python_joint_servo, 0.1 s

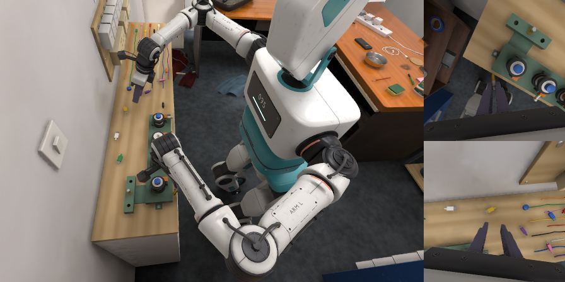R joints 102 62 -106 105 -103 76 -112, 522 -351 903, 29 -12 -95, -38 -92 0, 35. L joints 95 29 -96 101 99 -87 102, 417 96 891, -11 0 -99, 51 -86 -5, 10. Torso joints 327. Base. Camera 460 404 1617, -23 -53 -82, -96 26 10
right.servo_j([1.783, 1.076, -1.849, 1.831, -1.798, 1.327, -1.958])
right.gripper.move(0.035)
left.servo_j([1.653, 0.507, -1.683, 1.761, 1.729, -1.519, 1.783])
left.gripper.move(0.010)
torso.move(0.327)
base.move(0.000, 0.000, 0.000)

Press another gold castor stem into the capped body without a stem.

right.servo_j([1.751, 1.137, -1.849, 1.738, -1.818, 1.263, -2.097])
left.servo_j([1.695, 0.445, -1.751, 1.976, 1.488, -1.495, 1.834])
left.gripper.move(0.000)
